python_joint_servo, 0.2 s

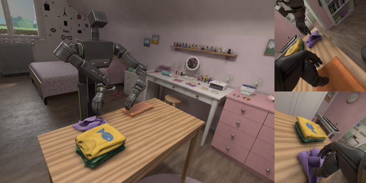R joints 99 29 -134 109 52 -81 150, 508 -204 892, 12 -2 -99, 57 -82 8, 36, tips 12 15 104, 17 63 105, 4 63 106, -11 64 102, -23 66 92. L joints 55 27 -71 79 85 -59 -47, 519 34 850, 0 3 -100, -6 100 3, 40, tips 13 -13 104, 18 -65 105, 3 -66 105, -10 -66 102, -23 -68 92. Torso joints 764. Base. Camera 1271 -615 1387, -67 64 -37, 66 74 8
right.servo_j([1.734, 0.504, -2.342, 1.910, 0.909, -1.415, 2.622])
right.gripper.move(0.036)
right.move_thumb(0.012, 0.015, 0.104)
right.move_index(0.017, 0.063, 0.105)
right.move_middle(0.004, 0.063, 0.106)
right.move_ring(-0.011, 0.064, 0.102)
right.move_little(-0.023, 0.066, 0.092)
left.servo_j([0.962, 0.468, -1.237, 1.375, 1.477, -1.033, -0.819])
left.gripper.move(0.040)
left.move_thumb(0.013, -0.013, 0.104)
left.move_index(0.018, -0.065, 0.105)
left.move_middle(0.003, -0.066, 0.105)
left.move_ring(-0.010, -0.066, 0.102)
left.move_little(-0.023, -0.068, 0.092)
torso.move(0.764)
base.move(0.000, 0.000, 0.000)

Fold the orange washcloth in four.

right.move_index(0.018, 0.064, 0.105)
right.move_ring(-0.011, 0.064, 0.103)
left.servo_j([0.952, 0.387, -1.256, 1.247, 1.479, -1.033, -0.922])
